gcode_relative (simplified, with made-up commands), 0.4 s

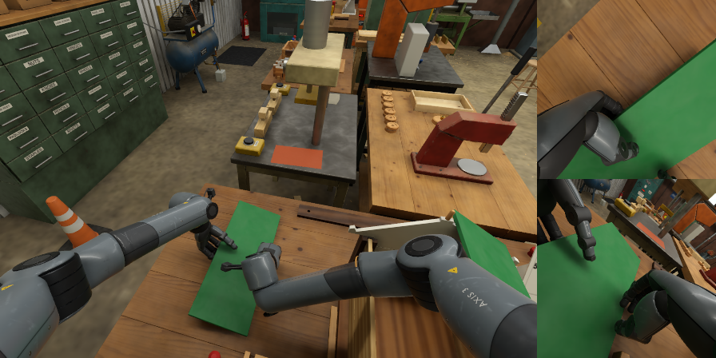R 535 12 28, 2 1 -100, 97 -26 2, 22, tips 16 27 124, 25 65 124, 6 66 125, -14 66 121. L 592 126 46, -20 -79 -58, -15 -56 82, 26, tips 17 -25 124, 25 -68 125, 6 -68 125, -14 -68 121. Base. Head 0 43. Camera 130 0 778, 73 0 -68, 0 -100 0

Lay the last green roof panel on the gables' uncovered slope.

T1 G91 G1 X0.0 Y0.0 Z0.0 A0.0 B0.0 C0.0 S25.2
T2 G91 G1 X0.0 Y0.0 Z0.0 A0.0 B0.0 C0.0 S11.5
T2 M100 (thumb) -0.1 -9.1 0.1
T2 M100 (index) 0.0 7.3 0.1
T2 M100 (middle) 0.0 7.0 0.1
T2 M100 (ring) 0.0 6.4 0.1
